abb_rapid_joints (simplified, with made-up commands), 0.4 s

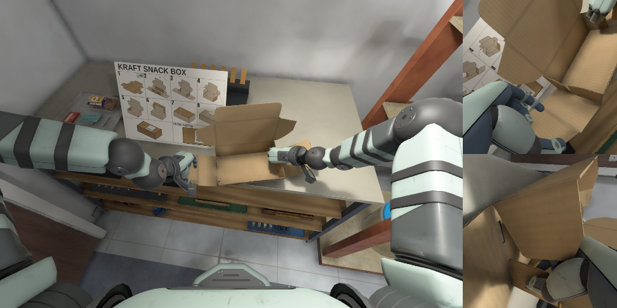R joints 107 22 5 95 -38 10 -129, 562 -164 35, 70 -2 -72, -3 100 -5, 0, tips 10 32 104, 15 40 103, 5 38 53, -9 36 47. L joints 121 39 46 135 40 36 -20, 428 122 129, 3 -9 -100, -97 24 -5, 28, tips 13 -11 104, 13 -67 106, 6 -36 62, -8 -33 55. Torso joints 747. Base. Head 0 55. Camera 125 0 669, 57 0 -82, 0 -100 0
T_ROB_R: MoveAbsJ [106.8,21.9,5.2,94.9,-37.8,9.5,-129.4], v10, fine, tool0;
T_ROB_R: g_MoveTo 0.0;
T_ROB_R: Set_thumb [10.2,31.7,103.9];
T_ROB_R: Set_index [14.8,39.5,103.0];
T_ROB_R: Set_middle [5.4,38.2,52.6];
T_ROB_R: Set_ring [-8.6,36.0,47.1];
T_ROB_L: MoveAbsJ [120.9,38.5,46.2,135.5,39.9,35.5,-20.1], v10, fine, tool0;
T_ROB_L: g_MoveTo 28.4;
T_ROB_L: Set_thumb [12.5,-10.9,104.2];
T_ROB_L: Set_index [12.8,-67.4,105.5];
T_ROB_L: Set_middle [5.5,-36.3,61.9];
T_ROB_L: Set_ring [-8.5,-33.5,55.3];
Set_torso [747.2];
Set_base [0.0,0.0,0.0];
Set_head [-0.1,55.1];

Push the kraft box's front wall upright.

T_ROB_R: MoveAbsJ [106.1,21.3,6.0,85.1,-35.6,-9.2,-117.8], v100, fine, tool0;
T_ROB_R: g_MoveTo 0.2;
T_ROB_R: Set_thumb [21.1,63.6,86.4];
T_ROB_R: Set_index [20.6,14.6,85.3];
T_ROB_R: Set_middle [5.3,38.1,53.5];
T_ROB_R: Set_ring [-8.6,36.1,47.1];
T_ROB_L: MoveAbsJ [120.2,8.2,53.2,125.5,52.6,29.2,7.3], v400, fine, tool0;
T_ROB_L: Set_thumb [13.2,-11.0,104.2];
T_ROB_L: Set_index [12.8,-67.1,105.5];
T_ROB_L: Set_ring [-8.5,-33.5,55.4];
Set_torso [746.1];
